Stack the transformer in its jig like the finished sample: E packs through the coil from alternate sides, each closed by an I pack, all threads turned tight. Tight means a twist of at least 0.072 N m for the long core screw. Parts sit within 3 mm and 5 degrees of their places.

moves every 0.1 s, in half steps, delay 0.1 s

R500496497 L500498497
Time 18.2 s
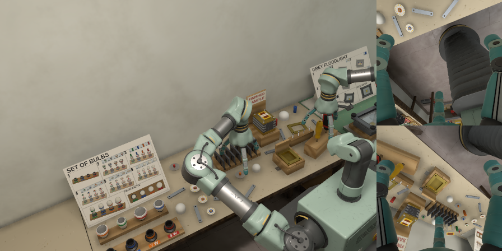C539 R618761546500600500418500442142t500418647i571541647m429541647e681689516 L524753501500600500582500558142t500582647i571459647m429459647e483706445

hold
R503496497
R507496495500502503500
R515496495500504503500
R522496493499508504500
R529496492497510506500
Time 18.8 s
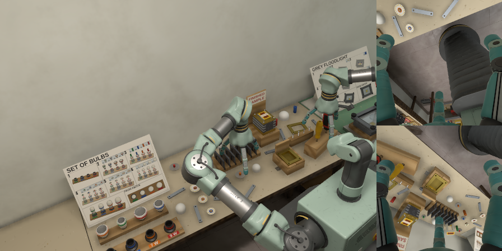C539 R619761546499600500418499443142t500418647i571541647m429541647e683690516 L524753501500600500582500558142t500582647i571459647m429459647e483706445

R534496490496512507500e542530492
R539498487496512507500e551540492
R542500484496512510500
R543502482495512512500
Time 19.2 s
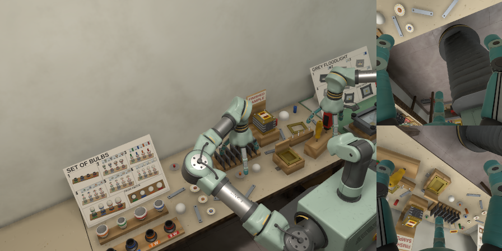C539 R624760545495600498415495448142t500418647i571541647m429541647e691695514 L524753501500600500582500558142t500582647i571459647m429459647e483706445

R543506480492514515500e565566489
R540510477491514516500e563578490
R536516473489512517500e563592493
R528522469488510519500e558600496
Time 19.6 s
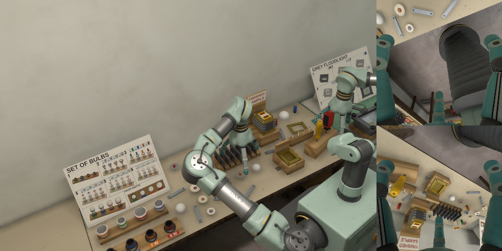C539 R630762542487599495412486455142t500418647i571541647m429541647e701706511 L524753501500600500582500558142t500582647i571459647m429459647e483706445

R518526465487508520500e551610501
R508528461485506522500e540620507
R495532458484502523500e528630514
R482532457484498523500e512632522
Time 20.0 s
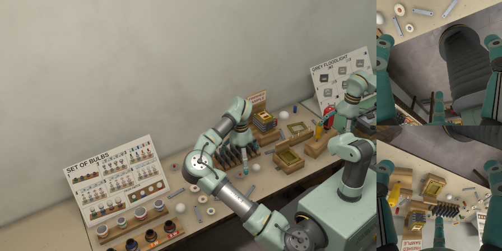C539 R633766537476596489412473460142t500418647i571541647m429541647e709724512 L524753501500600500582500558142t500582647i571459647m429459647e483706445

R471530460485494522500e496630531
R463526463487490520500e483620536
R461522472488488516500e472602539
R462518482492488512500e465576538
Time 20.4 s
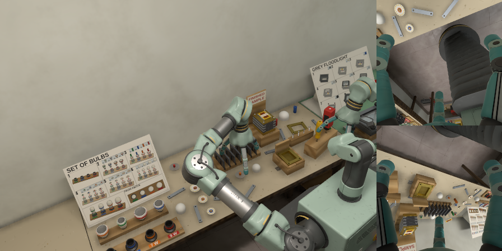C539 R628770532465592481417460460142t500418647i571541647m429541647e708743516 L524753501500600500582500558142t500582647i571459647m429459647e483706445

R464514495496488507500e463550537
R466510502499488504500e465538536
R466506507499488501500e459522539
R466504510500488500500e461514537
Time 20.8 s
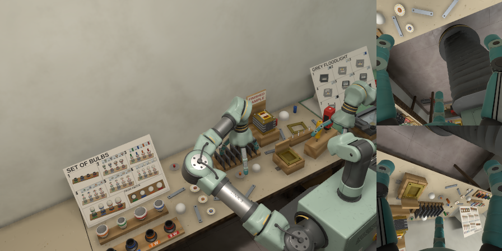C539 R623773531462590476422456457142t500418647i571541647m429541647e703750521 L524753501500600500582500558142t500582647i571459647m429459647e483706445

R465502511501488499500e455510540
R464500513503488497500e456500539
R464498513504488496500e452496540
R465494514505488494500e455482537
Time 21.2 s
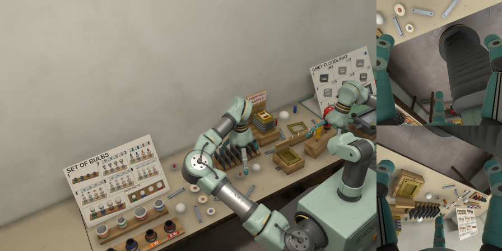C539 R617774533465590474425457451142t500418647i571541647m429541647e697750527 L524753501500600500582500558142t500582647i571459647m429459647e483706445

R468492517507490493500e458476534
R473490518509490490500e459468533
R478490521509492490500e462464530
R483488522511492488500e466462526 Le503502503
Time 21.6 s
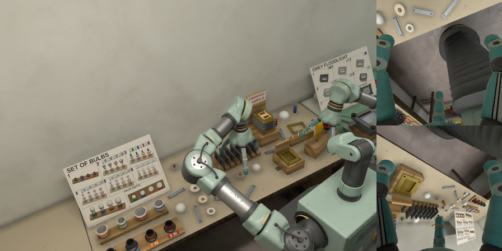C539 R613773536470592475425461446142t500418647i571541647m429541647e691746532 L524753501500600500582500558142t500582647i571459647m429459647e483705445

R487486523512494487500e470458521 Le503502503
R490484526512496487500e471452517
R494482527513496485500e472452515
R497482527513498485500e476448511
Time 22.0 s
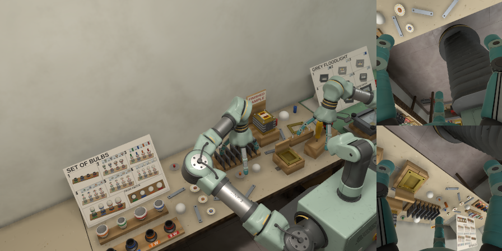C539 R611772540477595480425469441142t500418647i571541647m429541647e687740534 L524753501500600500582500558142t500582647i571459647m429459647e483705445

R501480525513498485500e479448508
R505478527513500485500e482450505
R508476527512502487500e485452502
R511476526512502487500e486454501
